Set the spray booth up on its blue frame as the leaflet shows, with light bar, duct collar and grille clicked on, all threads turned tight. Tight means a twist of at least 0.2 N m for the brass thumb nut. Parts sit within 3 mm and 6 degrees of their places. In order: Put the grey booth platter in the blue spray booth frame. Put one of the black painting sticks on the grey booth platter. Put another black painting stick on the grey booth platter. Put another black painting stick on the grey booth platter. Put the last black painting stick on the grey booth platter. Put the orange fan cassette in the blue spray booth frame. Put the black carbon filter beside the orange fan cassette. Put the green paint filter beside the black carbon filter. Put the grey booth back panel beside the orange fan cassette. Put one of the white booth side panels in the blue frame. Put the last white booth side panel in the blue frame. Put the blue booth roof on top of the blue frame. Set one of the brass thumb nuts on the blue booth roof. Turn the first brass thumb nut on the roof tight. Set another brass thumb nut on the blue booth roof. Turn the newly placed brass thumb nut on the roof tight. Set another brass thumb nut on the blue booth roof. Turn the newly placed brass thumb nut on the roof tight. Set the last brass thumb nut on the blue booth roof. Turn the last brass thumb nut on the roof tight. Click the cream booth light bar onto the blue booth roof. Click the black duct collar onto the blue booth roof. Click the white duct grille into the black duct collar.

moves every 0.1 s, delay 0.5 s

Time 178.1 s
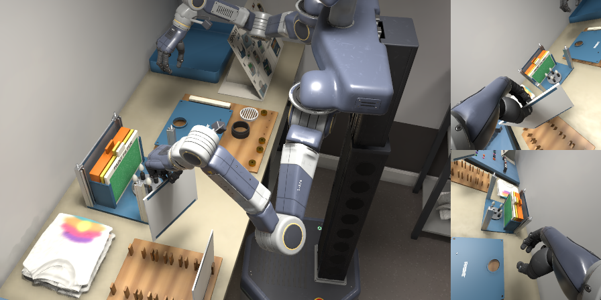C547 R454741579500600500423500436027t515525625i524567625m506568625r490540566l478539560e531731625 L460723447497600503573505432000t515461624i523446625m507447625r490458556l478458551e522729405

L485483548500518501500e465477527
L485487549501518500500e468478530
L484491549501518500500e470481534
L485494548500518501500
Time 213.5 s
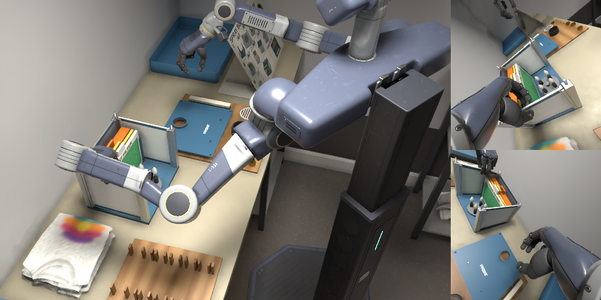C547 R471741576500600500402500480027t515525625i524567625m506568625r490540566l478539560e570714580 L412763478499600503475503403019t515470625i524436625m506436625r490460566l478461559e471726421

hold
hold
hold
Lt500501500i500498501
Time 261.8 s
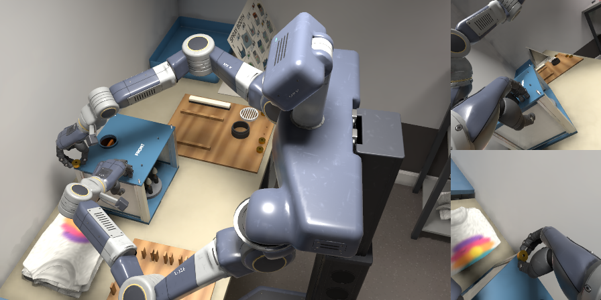C547 R387758485499600500400499492020t514527624i524564625m506561625r490543556l478542551e480695529 L425762468513591540471542414034t515478624i521429625m504429625r488428621l473427609e454737367

R498500494r500500503l500499504
R494501489r500500502l500500503
R490501488r500500502l500500502
R487501491r500500502
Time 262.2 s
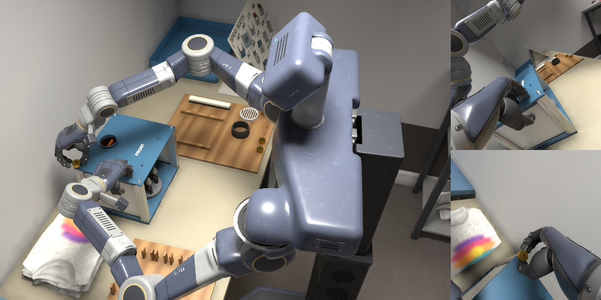C547 R387757485500600500400500492032t515522624i524570625m506570625r490541559l478541553e480695528 L425762468513591540471542414034t515478624i521429625m504429625r488428621l473427609e454737367

R486500495t500502500r500500502
R486499500r500500502l501500501
R488499506t498503500
R490500511t497503499l501499501
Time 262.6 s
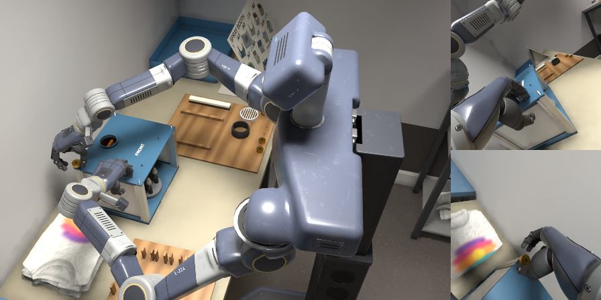C547 R384758482500600500400500492036t515520625i524571625m506571626r490540563l478540558e477695525 L425762468513591540471542414034t515478624i521429625m504429625r488428621l473427609e454737367

R495501514t496502499
R500501516
R505501517t495498500 Lm500503500
R511501514t495496501
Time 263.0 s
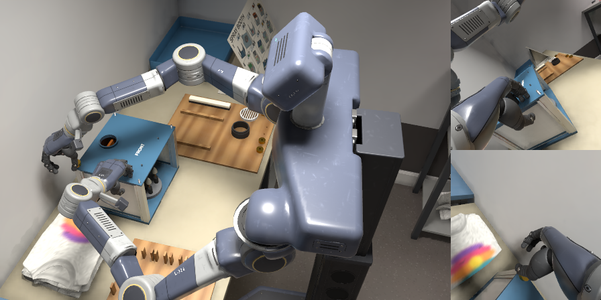C547 R378758481500600499400500492034t518522625i524571625m506571626r490540566l479540559e474697520 L425762468513591540471542414034t515478624i521429625m504428626r488428621l473427609e454737367

R515501508t496494501
R517500502t498492501e508495511
R515500495t500493501e505494507
R511499490t501496501
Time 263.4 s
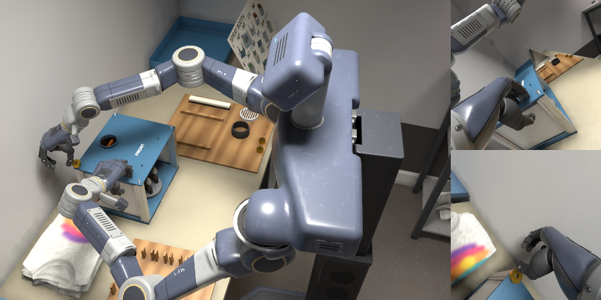C547 R377758486500600500400500492028t516527623i524571625m506571626r490540566l479539560e475698521 L425762468513591540471542414034t515478624i521429625m504428626r488428621l473427609e454737367

R506500487t503498501
R501499486t503501500
R495500485t504503500
R488500489t503505499
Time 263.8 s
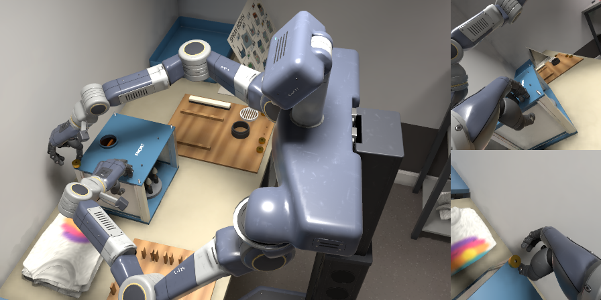C547 R383758488500600500400500492036t511520624i524571625m506571626r490540566l479539560e478696527 L425762469513591540471542414034t515478624i521429625m504429625r488428621l473427609e455737367

R483499496t502507499 Lm500501501
R483500505t500507499
R489500514t498506499
R496500520
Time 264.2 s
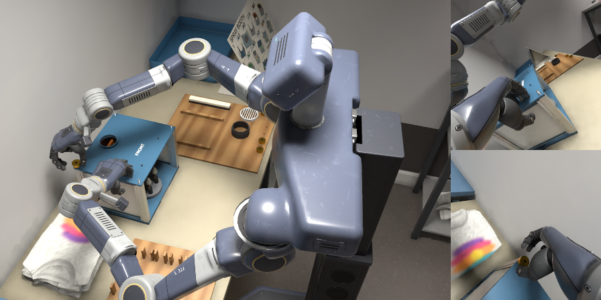C547 R383758482500600500400500492040t514516625i524571625m506571626r490540566l479539560e477696525 L425762469513591540471542414034t515478624i521429625m504429625r488428621l473427609e454737367

R506501519t496501500e507499510 Lm499503500
R514501515t495497500
R519501506t495494501
R520501496t497490502 Lm500503501
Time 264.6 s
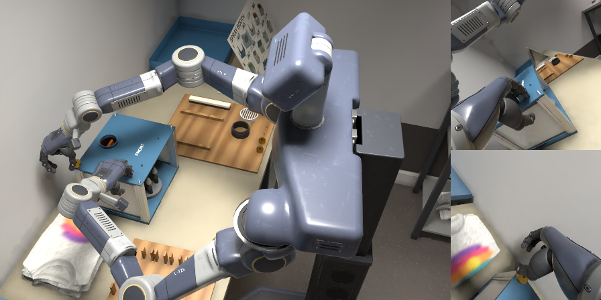C547 R377758482500600500400500492032t518524624i524571625m506571626r490540566l479539560e473698520 L424762468513591540471542414035t515478624i521429625m504427626r488428621l473427609e454737367

R515501487t500488502
R508501481t503490502
R503500484t506494501
Rt507500500
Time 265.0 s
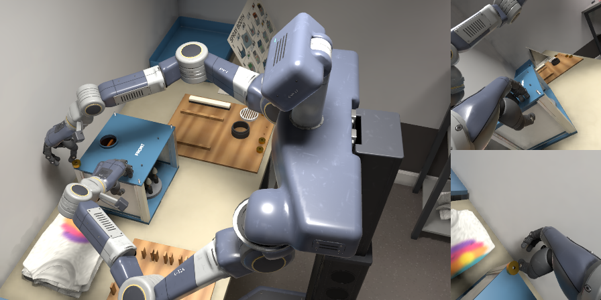C547 R380758488500600500400499492025t513531622i524571625m506571626r490540566l479539560e477697525 L425762468513591540471542414034t515478624i521429625m504428625r488428621l473427609e454737367

R500500499t504502500 Lm500501501
Rt503503500
Rt502504500
Rt501504500
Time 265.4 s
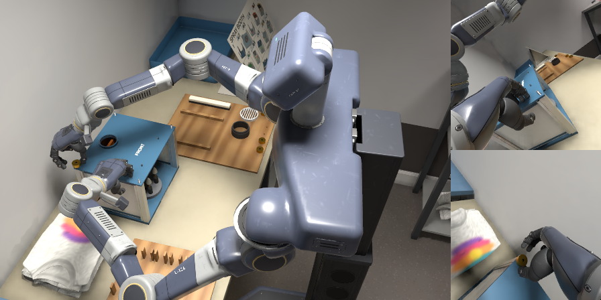C547 R384758483500600500400500492039t512517625i524571625m506571626r490540566l479539560e478696526 L425762469513591540471542414034t515478624i521429625m504429625r488428621l473427609e454737367

Rt499504499
Rt499504499
Rt498504499
R500500501
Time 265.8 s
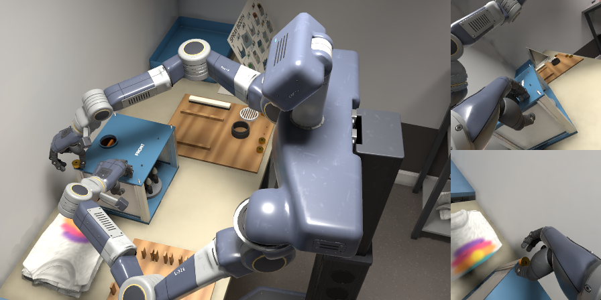C547 R384758482500600500400500492037t517519625i524571625m506571626r490540566l479539560e478696526 L425762468513591540471542414034t515478624i521429625m504429625r488428621l473427609e454737367

Rt498504500
Rt497504500 Lm499502500
R497500498
R491501494t497505499
R485501494t497506499 Lm500502500
R482500501e488502484
R485500510t496507499
R492500518
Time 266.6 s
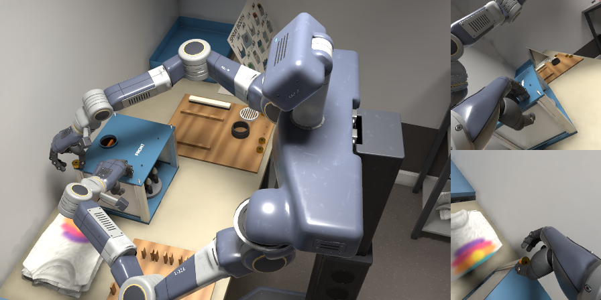C547 R384758482500600499400500492036t516520625i524571625m506571626r490540566l479539560e477697525 L425762468513591540471542414034t515478624i521429625m504429625r488428621l473427609e454737367

R501501520 Lm500503501
R510500516t497498500
R516500509t499496500
R518500499t501495501 Lm500502501
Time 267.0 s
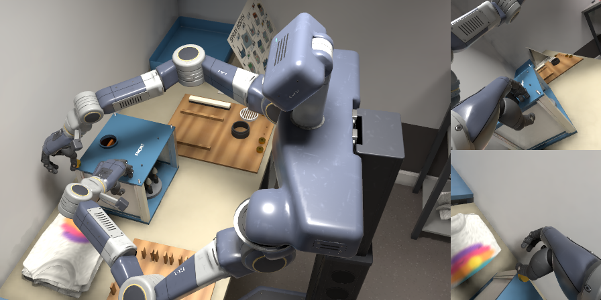C547 R377758481500600499400500492031t517525624i524571625m506571626r490540566l479539560e473697520 L425762468513591540471542414035t515478624i521429625m504427625r488428621l473427609e454737367

R515500491t502495501
R509500483t504495501e497495497
R501500480t506496501
R492499481t507499500 Lm500501501
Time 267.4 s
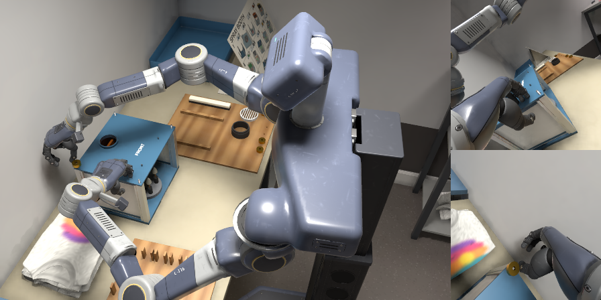C547 R380758488500600500400500492030t512526624i524571625m506571626r490540566l479539560e477698525 L425762469513591540471542414034t515478624i521429625m504429625r488428621l473427609e454737367

R485500488t508504500
R481500497t505508499
R484500508t501510499 Lm500501501
R492499516t498508499
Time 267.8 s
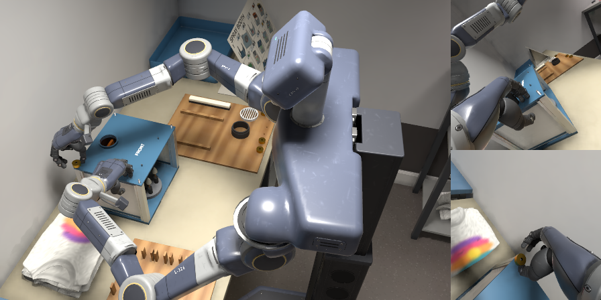C547 R384758484500600500400500492040t510516625i524571625m506571626r490540566l479539560e478696526 L425762469513591540471542414034t515478624i521429625m504430625r488428621l473427609e455736367

R500499520t496506499
R509500519t493502500
R516501512t492497501e509497514 Lm500503500
R520502502t493492502e508495512
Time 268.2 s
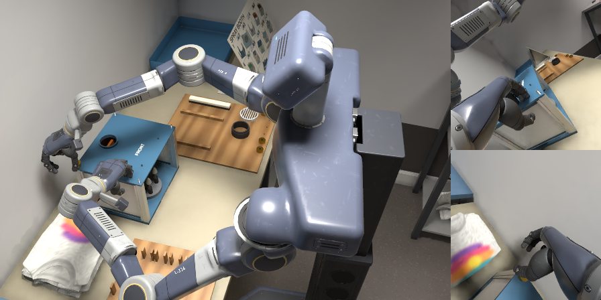C547 R377758481500600499400500492036t521520624i524571625m506571626r490540566l479539560e473698520 L424762468513591540471542414035t515478624i521429625m504427626r488428621l473427609e455736367

R518502492t496487502
R511501483t500486502 Lm499503501
R503501480t504489501 Lm499502501
R494500482t506495501
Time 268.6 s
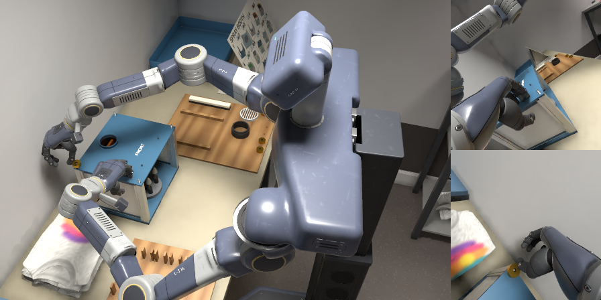C547 R379758488499600500400499492022t516534622i524571625m506571626r490540566l479539560e477698524 L425762468513591540471542414034t515478624i521429625m504428625r488428621l473427609e455737367

R489500488t507500501 Lm500500501
R486500495t505505500
R486500501t503508500
R488500507t501511499 Lm500502501
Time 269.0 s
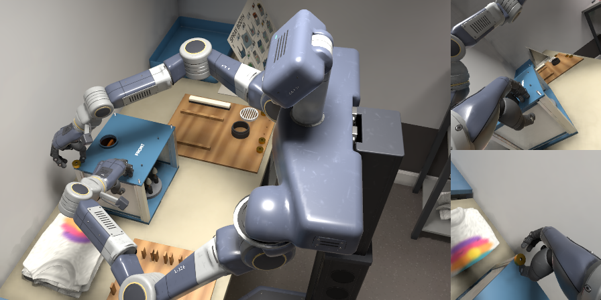C547 R384758484500600500400500492039t509517624i524571625m506571626r490540566l479539560e478696526 L425762469513591540471542414033t515478624i521429625m504430625r488428621l473427609e455736367

R492500512t498511499
R497500516t496509499
R502500517t493505499
R507500515t492500500e506498509 Lm500503500
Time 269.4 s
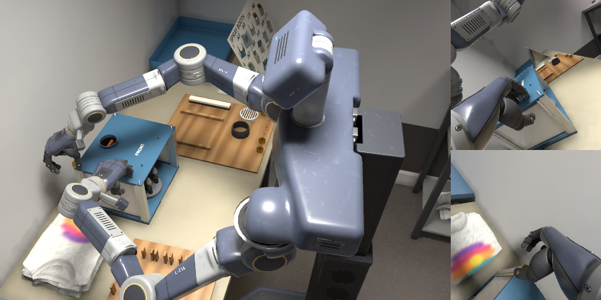C547 R379759480500600499400500492043t519513625i524571625m506571626r490540566l479539560e474698520 L425762468513591540471542414034t515478624i521429625m504428625r488428621l473427609e455736367

R512501511t493496500e506496510
R515501506t495493501 Lm500503500
R515501499t497491501
R514501493t500490502
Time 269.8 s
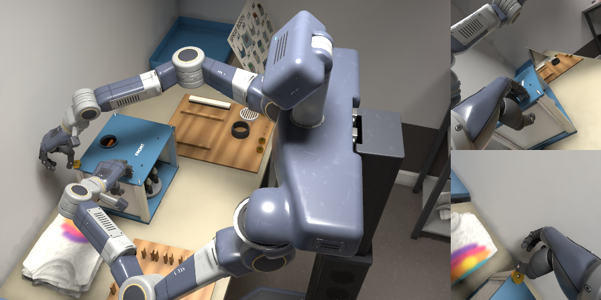C547 R377758485500600499400500492028t519528623i524571625m506571626r490540566l479539560e474699521 L425762468513591540471542414035t515478624i521429625m504427626r488428621l473427609e455736367

R509500489t502493501
R504500486t504496501
R500499487t504499501 Lm499502501
Rt505502500
